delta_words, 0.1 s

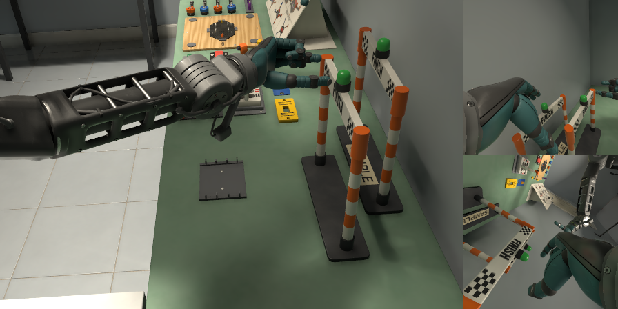R 124 410 760, 99 12 4, -4 0 100, 44, tips 15 7 124, 16 88 125, 6 44 74, -10 40 66. L 181 376 1005, 5 85 -53, -83 33 45, 96, tips 15 12 123, 21 -106 124, 4 -106 125, -13 -107 122. Camera 757, -3 61 79, 100 5 0

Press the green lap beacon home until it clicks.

R left 35 up 19 near 22 tipaway 0 open 1t500499500i499499500m500500500r500500500 L down 1
